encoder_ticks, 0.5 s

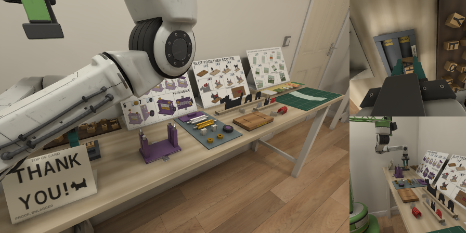R joints -96 70 92 114 -63 -95 -104, 652 249 57, 7 12 -99, 100 -6 6, 29. Torso joints 410. Base. Camera 9 172 414, 76 -46 -46, -54 -84 -4
959,2844,3093,3348,1328,968,869,29,410,0,0,2048

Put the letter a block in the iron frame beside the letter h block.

928,2823,3109,3362,1356,1001,881,21,410,0,0,2048
